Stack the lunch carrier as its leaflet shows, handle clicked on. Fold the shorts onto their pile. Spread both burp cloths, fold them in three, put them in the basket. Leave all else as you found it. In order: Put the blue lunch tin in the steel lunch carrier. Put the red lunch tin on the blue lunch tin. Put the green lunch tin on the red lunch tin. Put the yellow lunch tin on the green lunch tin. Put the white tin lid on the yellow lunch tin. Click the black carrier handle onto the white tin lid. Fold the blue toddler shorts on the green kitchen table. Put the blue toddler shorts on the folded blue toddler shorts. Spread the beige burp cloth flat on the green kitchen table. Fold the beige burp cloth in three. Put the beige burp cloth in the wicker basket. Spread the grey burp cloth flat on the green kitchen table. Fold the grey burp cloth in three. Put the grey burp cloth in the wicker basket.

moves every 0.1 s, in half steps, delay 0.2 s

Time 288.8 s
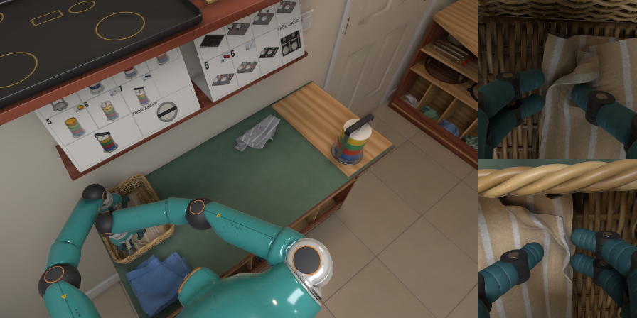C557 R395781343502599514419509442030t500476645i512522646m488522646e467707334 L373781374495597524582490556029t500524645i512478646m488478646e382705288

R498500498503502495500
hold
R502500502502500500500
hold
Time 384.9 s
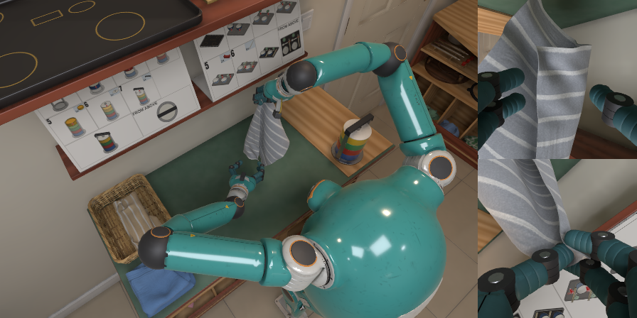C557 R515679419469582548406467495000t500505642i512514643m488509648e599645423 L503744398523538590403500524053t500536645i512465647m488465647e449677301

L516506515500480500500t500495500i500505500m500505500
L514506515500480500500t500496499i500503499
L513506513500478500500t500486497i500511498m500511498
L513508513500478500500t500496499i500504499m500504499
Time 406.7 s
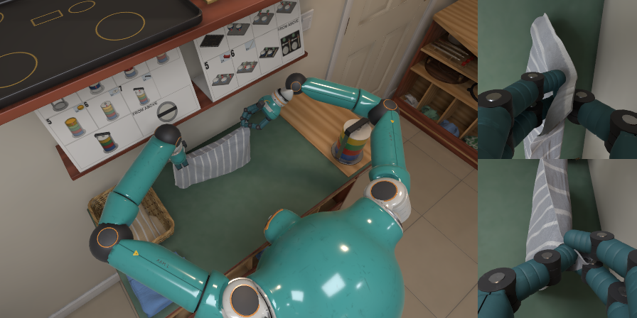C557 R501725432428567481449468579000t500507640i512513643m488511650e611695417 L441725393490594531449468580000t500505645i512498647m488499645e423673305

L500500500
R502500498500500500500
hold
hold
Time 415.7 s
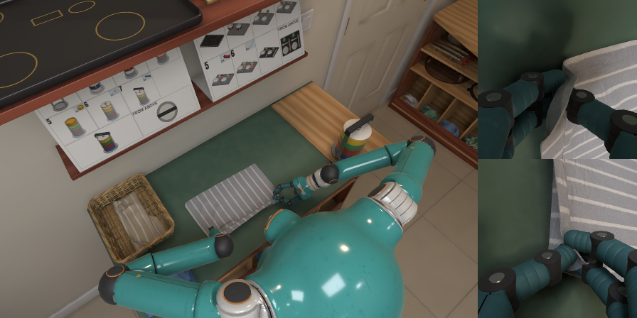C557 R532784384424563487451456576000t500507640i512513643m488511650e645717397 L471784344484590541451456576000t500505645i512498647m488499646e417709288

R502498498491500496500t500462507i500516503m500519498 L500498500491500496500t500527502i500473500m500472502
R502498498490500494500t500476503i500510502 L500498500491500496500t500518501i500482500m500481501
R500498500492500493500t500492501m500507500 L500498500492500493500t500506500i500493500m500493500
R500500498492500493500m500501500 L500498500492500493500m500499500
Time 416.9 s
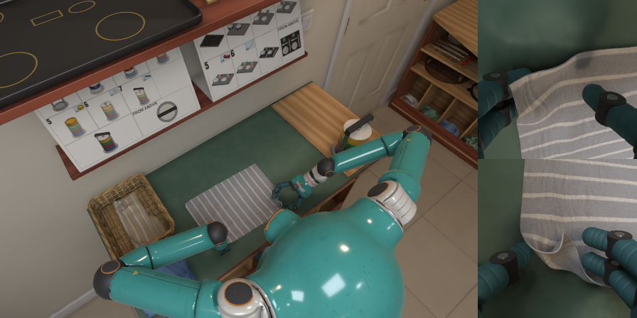C557 R534783381432569476448477582040t500471646i512528647m488528646e641710402 L473783341495597524447477582040t500529645i512472647m488472647e416702289

R508498488492498493500 L508500488490500494500
R506498489490500494500 L506500489490500494500
R506498489491500496500 L506498490493500495500
R506494490493500495500 L505494493493500495500
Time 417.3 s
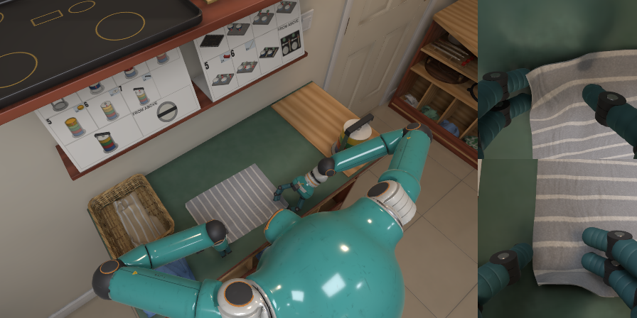C557 R536783378435570471446485583040t500471646i512528647m488528646e640708403 L475783339499598518446485583040t500529645i512472647m488472647e416701290

R503482493496498493500 L505484493493502497500
R501470496500498490500 L503474495494502499500
R500464498500498490500 L502466500494502499500
R498460500500498492500 L502462502494504499500
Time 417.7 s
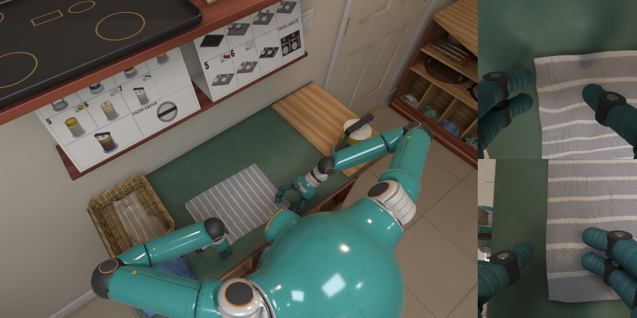C557 R537780376438572468446491583040t500471646i512528647m488528646e640706404 L476781337501599513447490584040t500529645i512472647m488472647e416698290

R498462500500498492500 L502462502494504499500
R500466498500498492500 L502466500494502501500
R498478498501498496500 L500480500
hold
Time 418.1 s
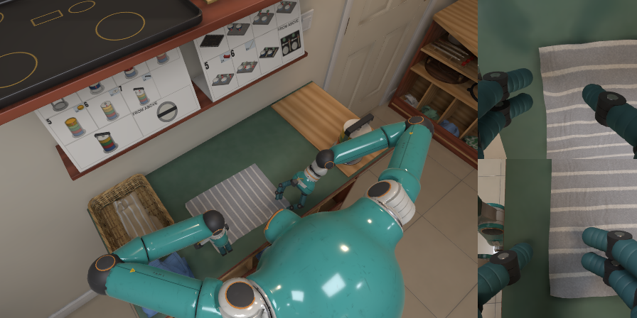C557 R537772376444576467444494583040t500471646i512528647m488528646e639701405 L476773337502600508449494586040t500529645i512472647m488472647e416693292

hold
hold
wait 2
L498500502500496500500
L497500505500492498500
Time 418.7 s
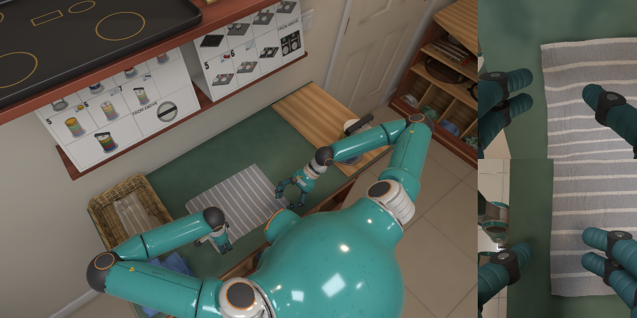C557 R536770376445576467443495582040t500471646i512528647m488528646e638700405 L476771337501600507449494586040t500529645i512472647m488472647e416692292

L497500507500486498500
L495500507500480500500
L494500510500476500500
L492502512500472498500
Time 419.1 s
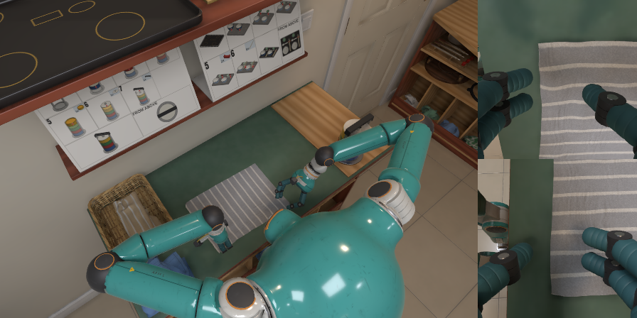C557 R536770376445576467443495582040t500471646i512528647m488528646e638700405 L475771338501600507440495580040t500529645i512472647m488472647e416692292

L491502514500468498500e501498506
L491502516500462498500e502496508
L489500517500458498500
L488500519500454500500
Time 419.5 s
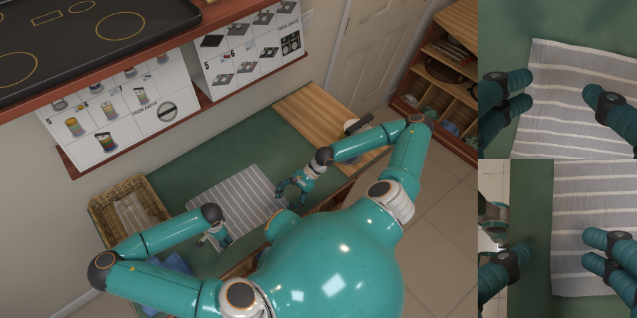C557 R536770376445576467443495582040t500471646i512528647m488528646e638700405 L473772341500600507422496563040t500529645i512472647m488472647e417692293

L488502519502450498500
L486502521502446498500
L484500522502442498500e502502508
L485500524502438498500e502500510
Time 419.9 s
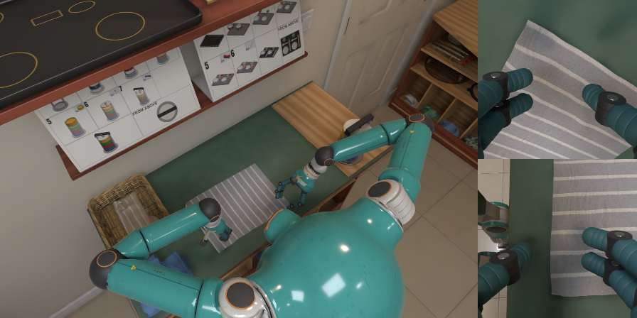C557 R536770376445576467443495582040t500471646i512528647m488528646e638700405 L471772346499600507405497530040t500529645i512472647m488472647e417694294

L485500524501436496500e504504509
L483500526501434496500e504506507
L483502524501430496500e504506509
L483500524501428496500e502506510
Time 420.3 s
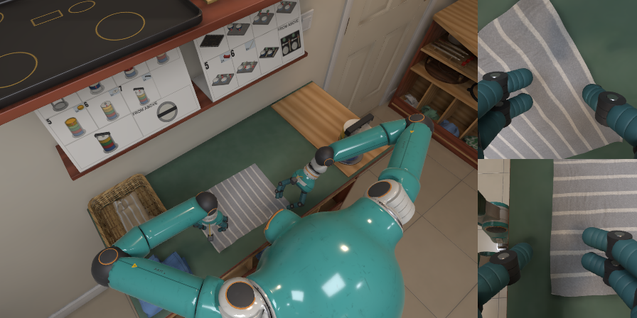C557 R536770376445576467443494582040t500471646i512528647m488528646e638700405 L467772351497600507402499482040t500529645i512472647m488472647e418695296

L481500527503426495500e502506510
L481500527503424497500e504506507
L481498527503422497500e504506507
L481500525503422495500e504506507
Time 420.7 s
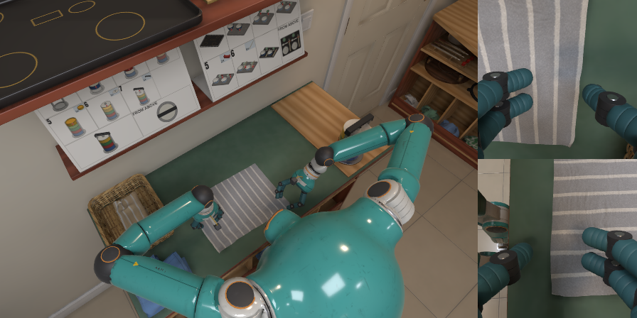C557 R536770376445576467443494582040t500471646i512528647m488528646e638700405 L463772357496600506427501432040t500529645i512472647m488472647e418696298

R502502500 L481502525503420493500
L481498525503420495500
L482500522501420496500
L482500522503420495500
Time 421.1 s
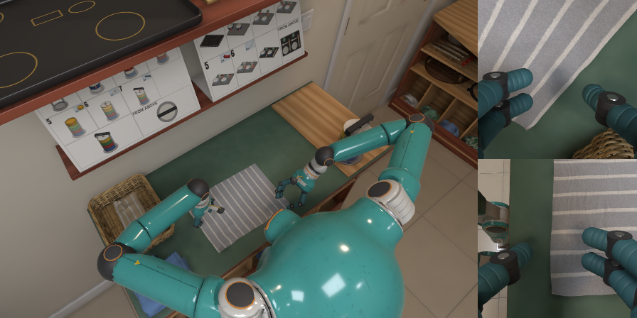C557 R537770376445576467443495582040t500471646i512528647m488528646e638700405 L459772362495600506478504403040t500529645i512472647m488472647e419698300

L482500522503420495500e504502507
L482498520503422495500e504500509
L482498520503422495500e502502508
L483500518501424496500
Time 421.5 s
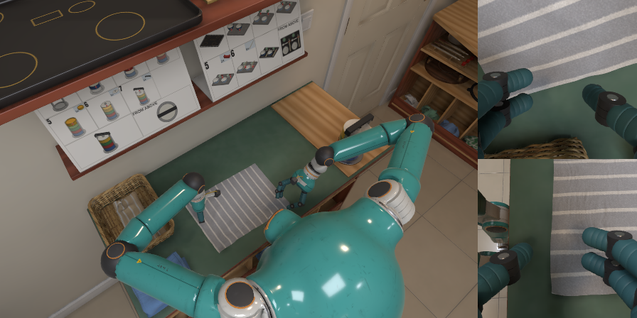C557 R537770376445576467443494582040t500471646i512528647m488528646e639700405 L455772367495600504537506407040t500529645i512472647m488472647e420699302

L483498518501426496500
L483498518503428495500
L485500516501430496500
L485500514501434496500
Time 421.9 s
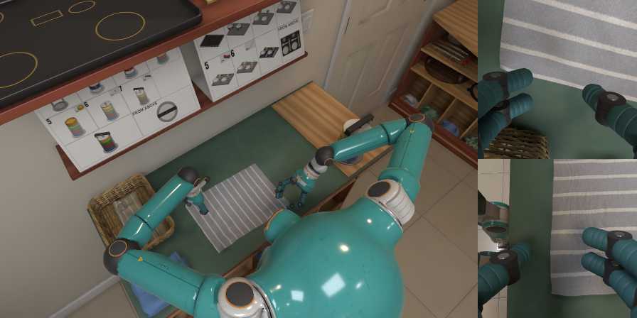C557 R537770376445576467443495582040t500471646i512528647m488528646e638700405 L451772371496600503581505442040t500529645i512472647m488472647e420701304

L487502513501436496500
L488500513501438496500e504500507
L488500511500442498500
L488500511500446498500
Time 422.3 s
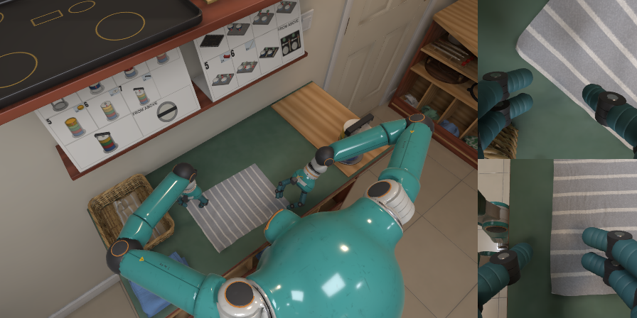C557 R537770376445576467443495582040t500471646i512528647m488528646e638700405 L448772374498600502599502487040t500529645i512472647m488472647e421702305

L490502508500450498500
L490500508500454498500
L492500508500458498500
L493500508500464498500
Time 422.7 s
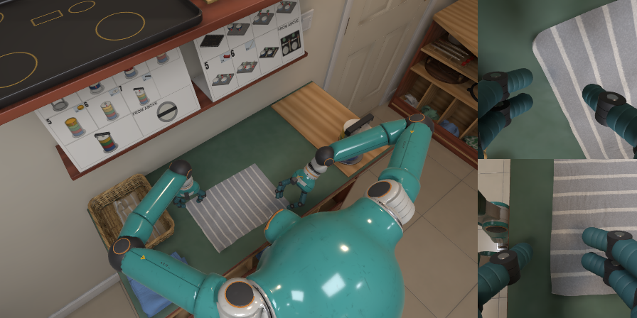C557 R537770376445576467443495582040t500471646i512528647m488528646e638700405 L446772376498600501597501526040t500529645i512472647m488472647e422703306

L495500505500468498500
L495500503500472498500
L495500503500476498500
L497500503500482500500
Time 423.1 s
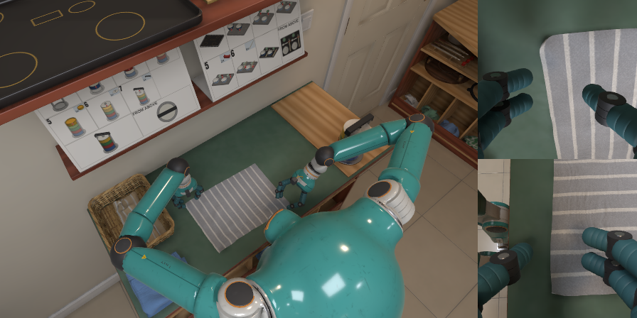C557 R537770376445576467443495582040t500471646i512528647m488528646e638700405 L445772377500600500587500549040t500529645i512472647m488472647e422704307

L497500503500488500500
L498500502500492500500
hold
hold
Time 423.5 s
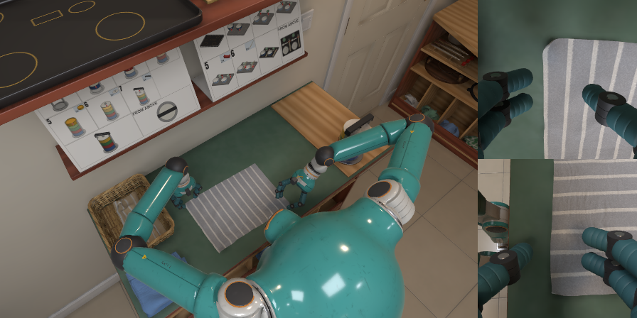C557 R537770376445576467443495582040t500471646i512528647m488528646e638700405 L444772378500600500581500558040t500529645i512472647m488472647e423704307

R498500498500498500500
R481500490506488499500
R463500482512478497500
R456502479515474495500
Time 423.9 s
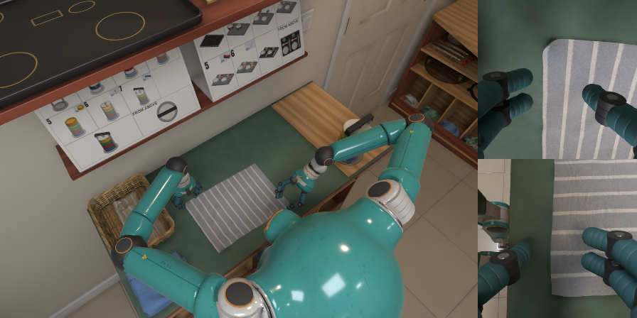C557 R535770375446577466440493580040t500471646i512528647m488528646e636701406 L444772378500600500581500559040t500529645i512472647m488472647e423704307

R456502477515472495500
R456500477514472497500
R456500475514472497500
R458500475516472497500
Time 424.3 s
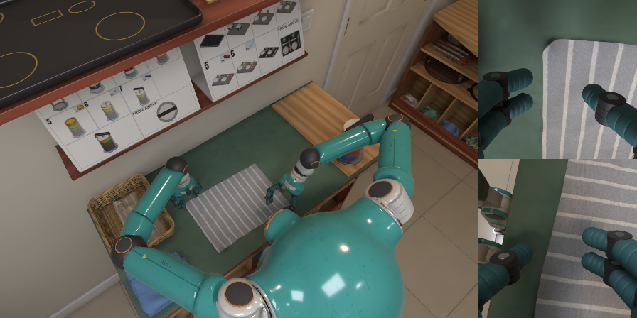C557 R526770370456582464425488564040t500471646i512528647m488528646e621708413 L444772378500600500581500558040t500529645i512472647m488472647e423704307

R458500477516472497500e416504517
R456500477514472497500
R456500475513470495500
R456502475513470495500
